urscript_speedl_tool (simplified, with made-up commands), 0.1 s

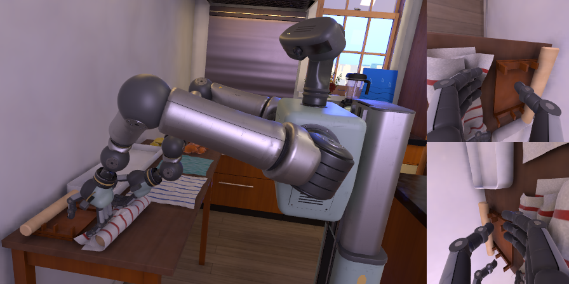R -305 480 966, -85 51 13, 51 86 -7, 16, tips 0 -16 145, 23 16 147, 0 17 147, -23 17 147. L -341 496 806, -42 91 6, -90 -42 13, 59, tips 0 39 145, 23 -36 146, 0 -37 146, -23 -38 147. Base. Camera 545, 2 27 96, 100 -8 0

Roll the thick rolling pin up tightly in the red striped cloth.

right: speedl(in_tool([0.000, 0.000, 0.000, 0.00, 0.00, 0.00]), a=5)
right: rq_move(227)
right: set_thumb([0.000, 0.000, 0.000])
right: set_index([0.000, 0.000, 0.000])
right: set_middle([0.000, 0.000, 0.000])
right: set_ring([0.000, -0.011, -0.001])
left: speedl(in_tool([0.001, 0.028, 0.036, 0.00, 0.00, 0.00]), a=5)
left: rq_move(133)
left: set_thumb([0.000, 0.000, 0.000])
left: set_index([0.000, 0.000, 0.000])
left: set_middle([0.000, 0.000, 0.000])
left: set_ring([0.000, 0.000, 0.000])
set_base([0.000, 0.000, 0.00])
